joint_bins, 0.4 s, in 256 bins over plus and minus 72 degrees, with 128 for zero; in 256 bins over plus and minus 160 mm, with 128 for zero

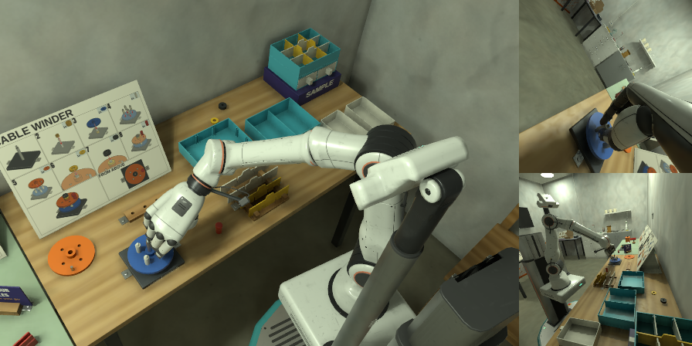R joints -36 6 118 47 64 -150, 362 444 849, 16 34 -93, -56 81 20, 0, tips 17 54 176, 24 81 177, 9 64 89, -15 61 79, -31 59 72. Torso joints 334. Base. Camera -264 582 1913, 54 -35 -77, -47 -88 7

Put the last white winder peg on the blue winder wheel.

128 129 129 129 127 126 0 128 128 128 128 128 128 128 128 128 128 128 128 128 128 128 128 128 128 128
